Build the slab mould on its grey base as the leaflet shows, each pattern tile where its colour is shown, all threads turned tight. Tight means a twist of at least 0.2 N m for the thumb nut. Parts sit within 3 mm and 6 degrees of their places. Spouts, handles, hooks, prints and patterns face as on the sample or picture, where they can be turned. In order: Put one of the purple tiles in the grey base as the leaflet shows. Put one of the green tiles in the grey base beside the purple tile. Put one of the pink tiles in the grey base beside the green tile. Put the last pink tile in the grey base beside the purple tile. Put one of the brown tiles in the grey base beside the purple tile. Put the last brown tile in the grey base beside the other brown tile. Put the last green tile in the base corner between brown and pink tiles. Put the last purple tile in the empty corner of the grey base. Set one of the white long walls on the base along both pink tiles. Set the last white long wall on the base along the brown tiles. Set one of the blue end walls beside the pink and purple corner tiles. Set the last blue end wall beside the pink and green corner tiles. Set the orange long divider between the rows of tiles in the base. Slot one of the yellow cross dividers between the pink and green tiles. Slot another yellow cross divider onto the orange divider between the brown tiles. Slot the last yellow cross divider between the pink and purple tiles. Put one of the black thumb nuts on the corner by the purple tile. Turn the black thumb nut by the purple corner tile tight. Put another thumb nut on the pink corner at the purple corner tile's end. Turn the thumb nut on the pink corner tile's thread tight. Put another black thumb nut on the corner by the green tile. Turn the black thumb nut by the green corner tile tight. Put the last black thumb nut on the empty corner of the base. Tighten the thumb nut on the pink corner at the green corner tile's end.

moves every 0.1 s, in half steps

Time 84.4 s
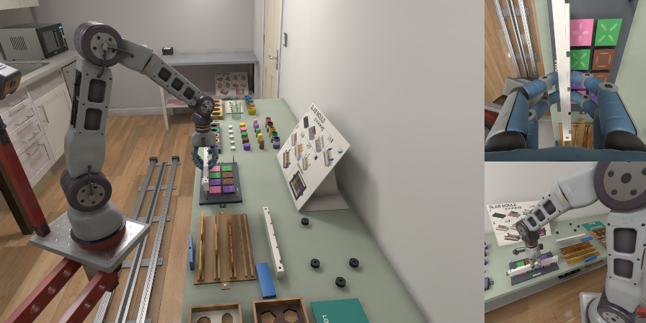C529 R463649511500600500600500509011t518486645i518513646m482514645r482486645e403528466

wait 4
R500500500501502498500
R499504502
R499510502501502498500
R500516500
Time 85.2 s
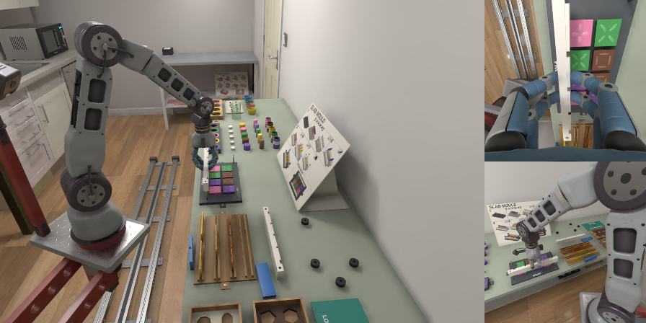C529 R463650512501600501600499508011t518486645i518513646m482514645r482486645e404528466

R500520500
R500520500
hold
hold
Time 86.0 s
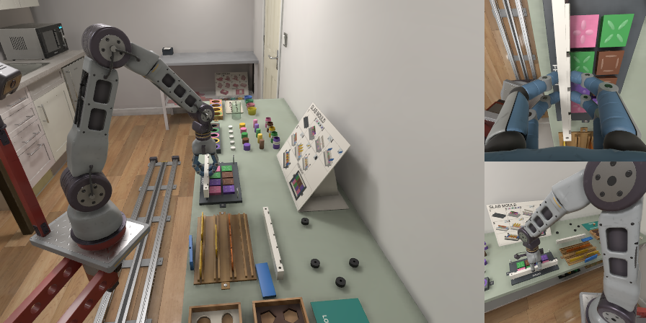C529 R463658512501600501600499507011t518486645i518513646m482514645r482486645e407530469

R500536500
R500524500
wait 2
Rt500516493i500476488m500476489r500524489
Rt500506498i500491497m500491497r500509497
R498500499t500499500i500500501m500500501r500500501
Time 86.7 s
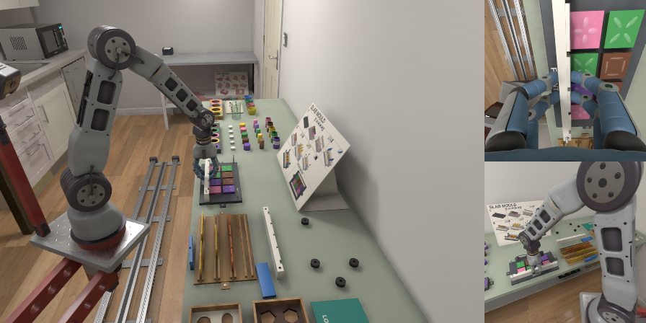C529 R463662512502600501600498507012t518485645i518514646m482514645r482486645e410531471

Ri500501500m500501500r500499500
hold
Rt500500499i500500499m500500499r500500499
Rt500499499i500501499m500501499r500499499
R500498500t500499500
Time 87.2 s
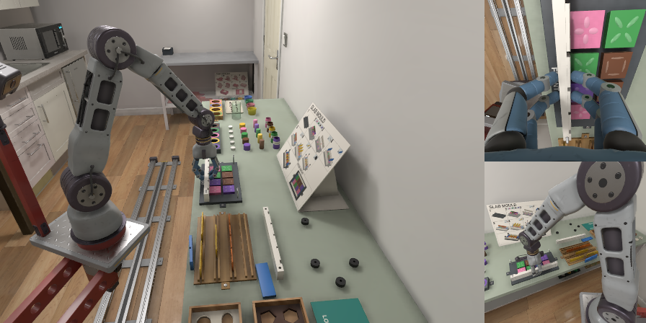C529 R462662512501600501600498507017t518483645i518516646m482517645r482483645e410531471

R500488500
R502474496
R512454482t500501500
R526438464t500500501i500502501m500501501r500499501
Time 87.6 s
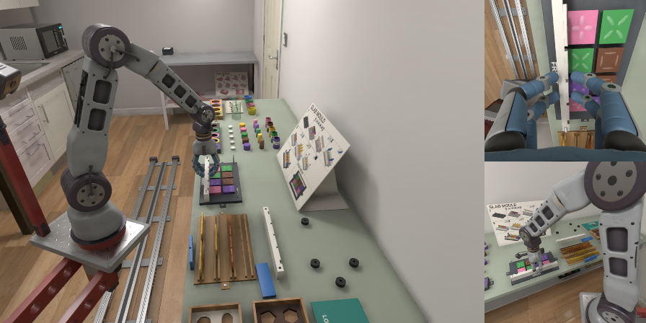C529 R464655509502600501600498507017t518483645i518516645m482517645r482483645e407530468

R544440440t500499501i500503501m500502501r500498501
R558454420t500498501i500503501m500502501r500498501
R567472407m500502501r500498501
R569480403
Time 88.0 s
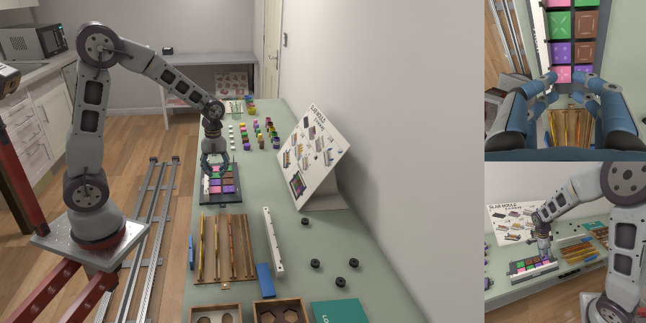C529 R476647493501600501600499507022t518481646i518519646m482519646r482481646e406528460

R569488403t500499500i500501500
R569490403
R569496403t500499500
R569500403498498499500
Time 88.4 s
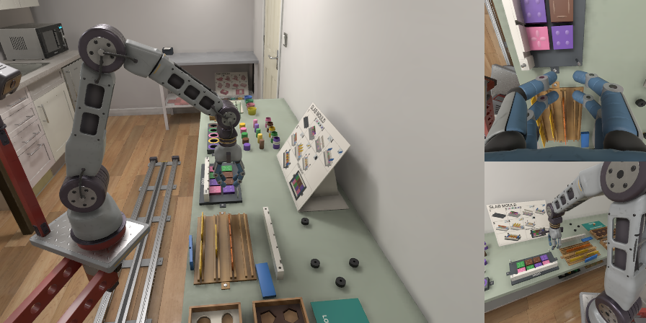C529 R490645473501600501600499507023t518480646i518520646m482519647r482480647e412529454

R571500404
R569502403
R570504401
R570506401
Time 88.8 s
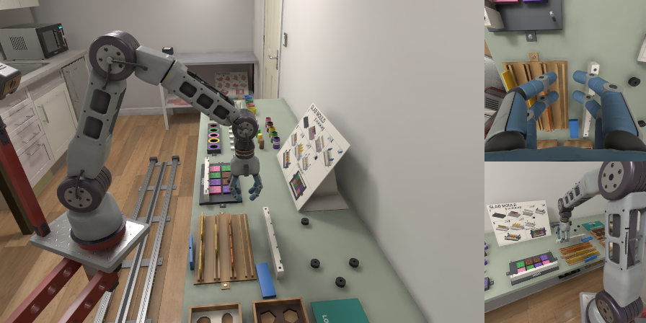C529 R504645453501600501600499508024t518480646i518520646m482519647r482480647e421533449

R569510403
R568514405
R567522407
R564530412
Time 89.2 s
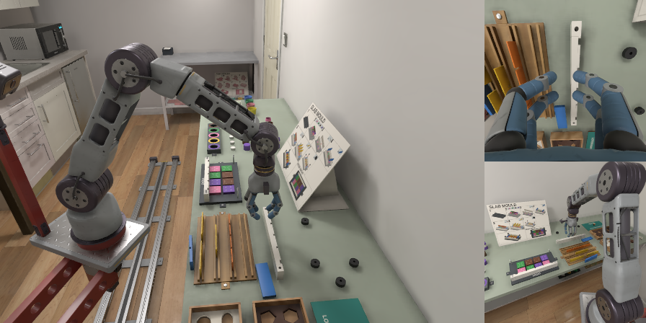C529 R517649434501600501600499508024t518480646i518520646m482519647r482480647e433539441

R547540435
R528542461
R511528483
hold
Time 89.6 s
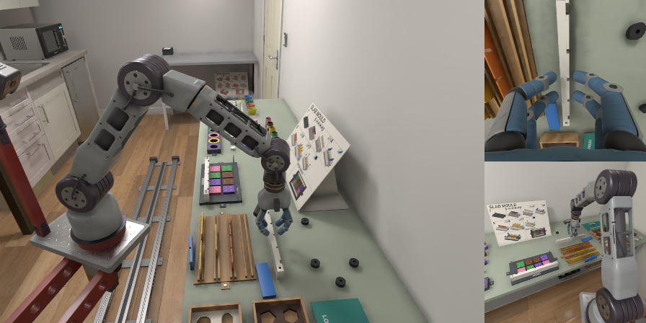C529 R523656426501600500600499508024t518480646i518520646m482519647r482480647e441545437

hold
hold
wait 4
R500510500
R500522500
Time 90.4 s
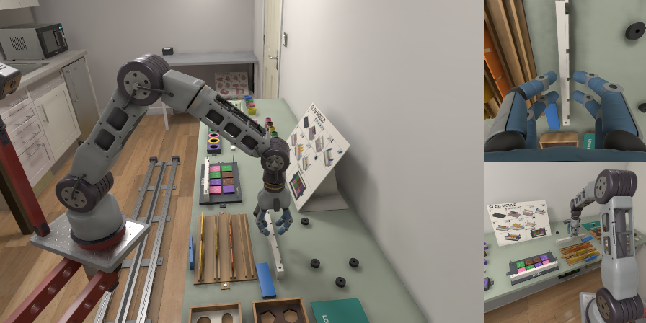C529 R523656426502600500600498508024t518480646i518520646m482519647r482480647e441545437

R500532500
R500532500
R500530500
R498526499
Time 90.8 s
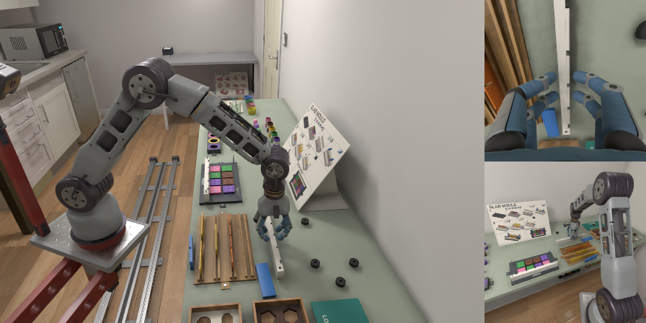C529 R523662426502600500600498508024t518480646i518520646m482519647r482480647e444547436

R500516500
R500506500
hold
hold
R500502500t500503500i500497500m500497500r500503500
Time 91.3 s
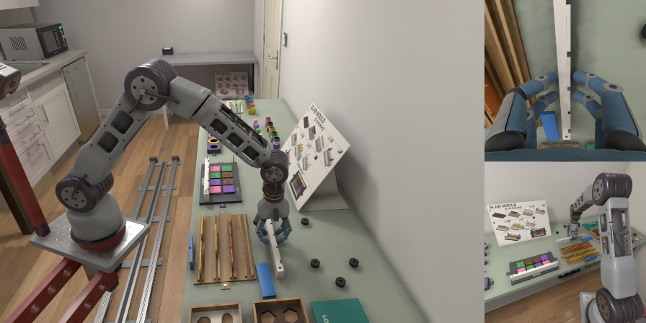C529 R523664426502600500600498508024t518480646i518520646m482519647r482480647e445548436

Rt500505500i500495500m500495500r500505500
Rr500505500
Rt500505500i500495500m500495500r500505500
Rt501500500i500498500m500499500r500501500
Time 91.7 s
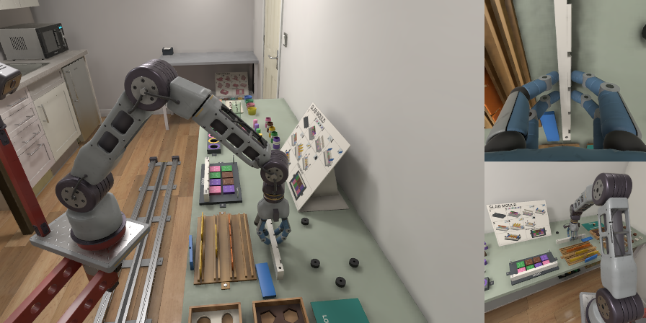C529 R523664426502600500600498508015t518485647i518516647m482516647r482484647e445548436

Rt500508497i500487495m500487495r500513495
Rt500517492i500475487m500474487r500526487
Rt500524487i500466480m500466480r500535479
Ri500468481r500534480
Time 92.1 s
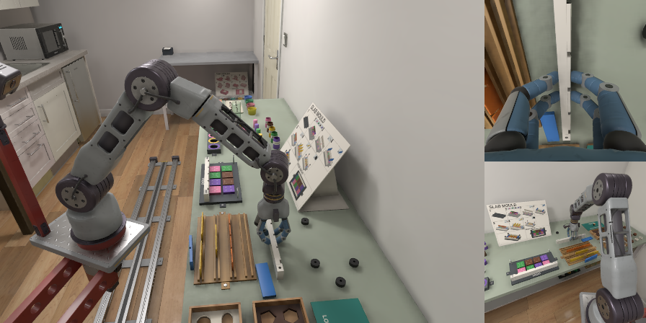C529 R523665426502600500600498508011t519486646i518514646m482514646r482486646e445548436

R500496500i500468482
R500476500500498500500r500533481
R499450502
R498418508500492500500
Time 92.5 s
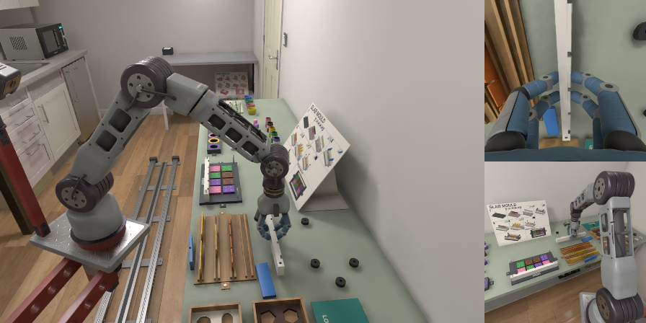C529 R522658426502600500600498509011t519486646i518514646m482514646r482486646e443546436

R495398518499482502500
R492398527499472502500
R488416534500464500500
R485442540500460500500
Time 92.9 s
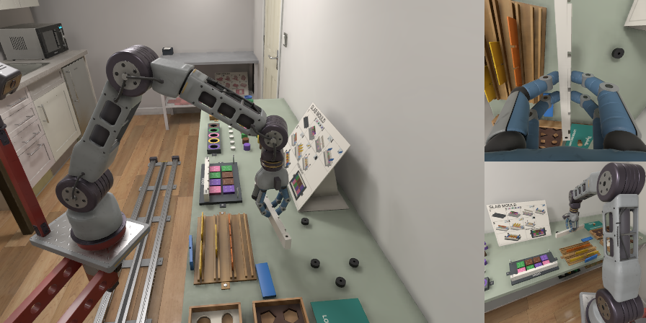C529 R520640432502600500595499530011t519486646i518514646m482514646r482486646e434540439

R485458540500458500500
R487476541500458500500
R485484540500458500500
R486492542499458502500
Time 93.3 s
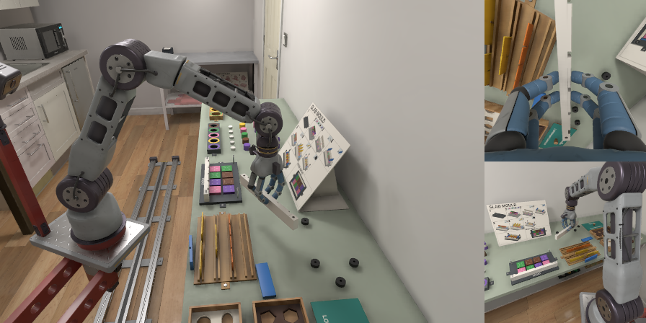C529 R518635441502600500583499556011t519486646i518514646m482514646r482486646e430537443

R487496541499458502500
R487498541500460500500
R485498540500460500500
R485498540500458500500
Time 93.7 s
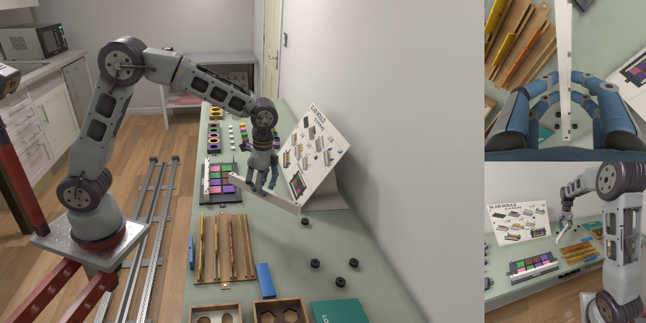C529 R515635449501600500563500578011t519486646i518514646m482514646r482486646e427535446

R485500540502458501500
R485500540502458501500
R487500541500460500500
R487498541500460500500
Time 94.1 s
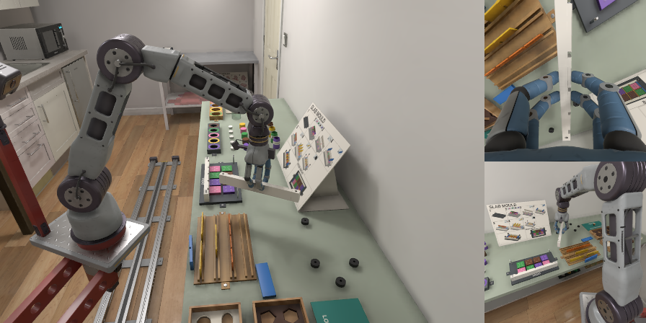C529 R512635457501600500538500593011t519486646i518514646m482514646r482486646e425534449

R487498541500458500500
R486500538500458500500
R485500540500458500500
R485498540500460500500
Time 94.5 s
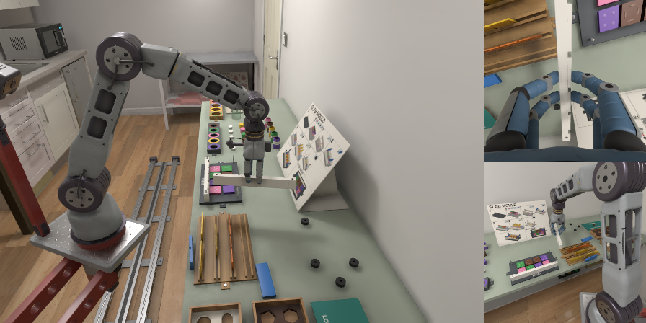C529 R509635465501600500509500600011t519486646i518514646m482514646r482486646e423534452

R485498540500460500500
R485498540500458500500
R487500541500458500500
R487500541500458500500
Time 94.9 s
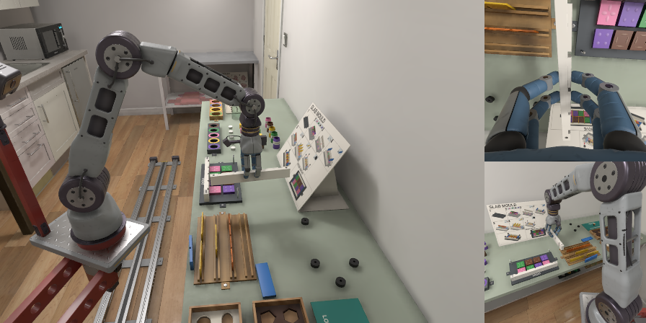C529 R506635473501600500480500598011t519486646i518514646m482514646r482486646e422533454

R485500540500460500500
R485498540500460500500
R485498540500460500500
R487498541500458500500
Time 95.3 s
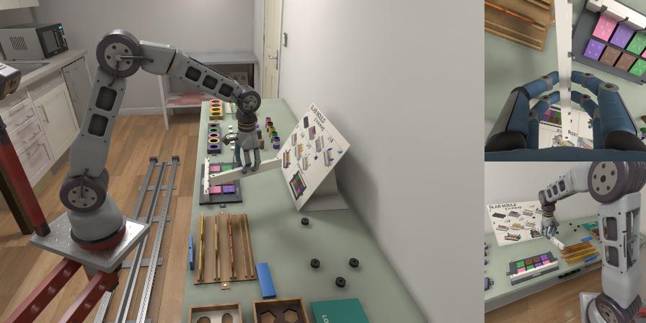C529 R503635481501600500453501588011t519486646i518514646m482514646r482486646e420533457

R485500540500458500500
R485500540500458500500
R486500538500458500500
R487498541500458500500
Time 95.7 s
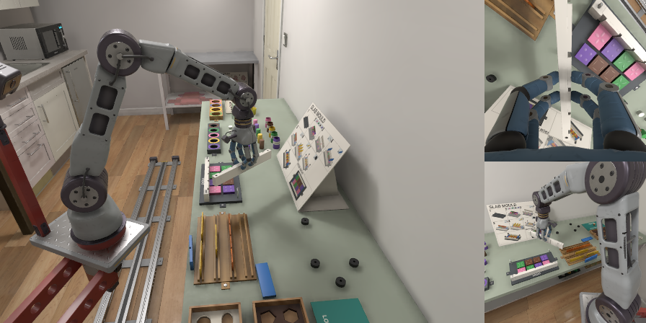C529 R501635489501600500432501573011t519486646i518514646m482514646r482486646e419533460

R487498541500460500500
R485498540500460500500
R486500538500460500500
R485500540500458500500
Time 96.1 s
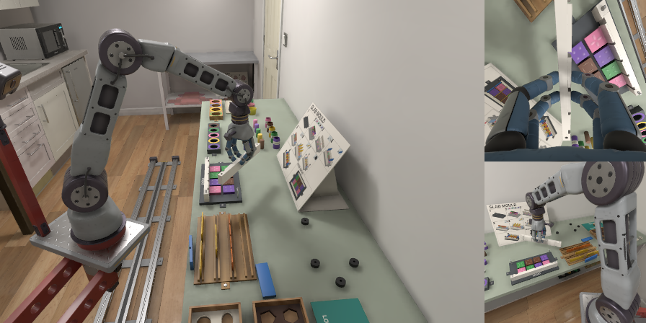C529 R498635497502600500414501551011t519486646i518514646m482514646r482486646e418533463

R487502541500458500500
R487502541500458500500
R487504541500460500500
R485508540500460500500
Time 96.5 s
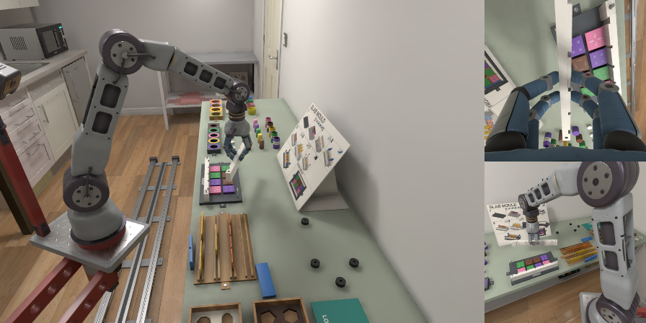C529 R495635505502600500403502524011t519486646i518514646m482514646r482486646e418533466

R485516540500458500500
R486530538499460502500
R488544534499464502500
R492554523500476500500
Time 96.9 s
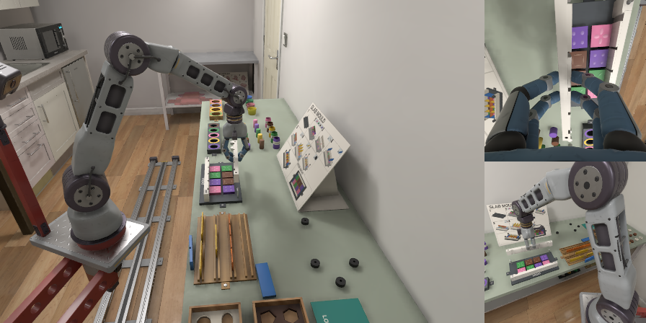C529 R492642513501600499400501493011t519486646i518514646m482514646r482486646e420535470

R495554509
R500536500
hold
hold
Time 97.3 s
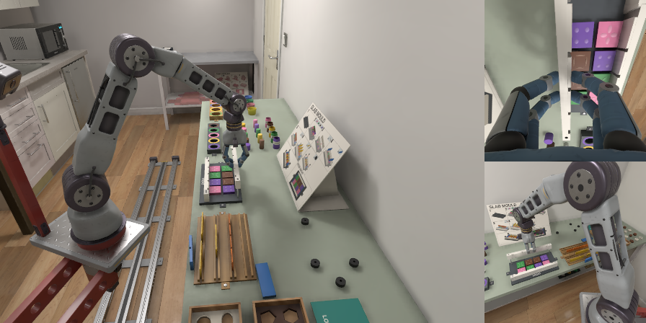C529 R492649514502600500400502491011t519486646i518514646m482514646r482486646e422537472

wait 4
R497500501
R496504503
R498512504t499522489i501468482m501467481r501533481
R499518502
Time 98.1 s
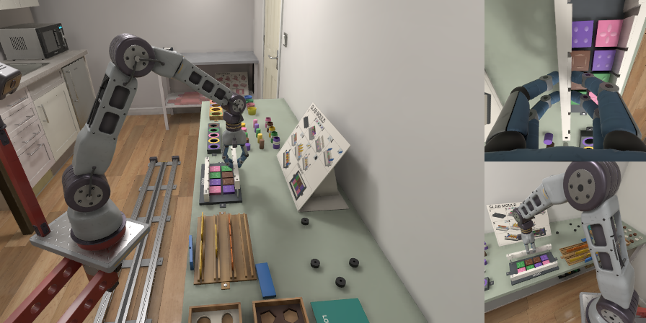C529 R492650514502600500400502492011t518486646i518514646m482514646r482486646e422537473

R500520500
R501518498
R501512498
R500504500
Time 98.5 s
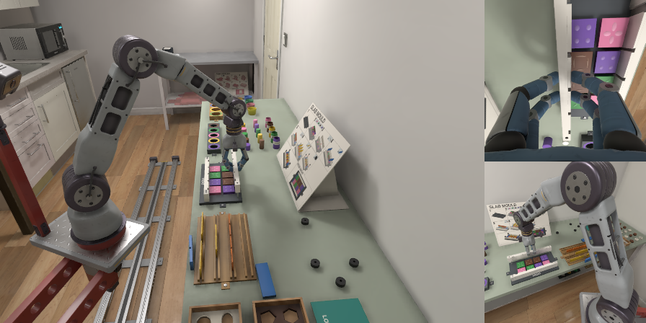C529 R492653514502600500400502492011t518486646i518514646m482514646r482486646e424538473

hold
R500500500
hold
R500508500
R500524500
R500536500
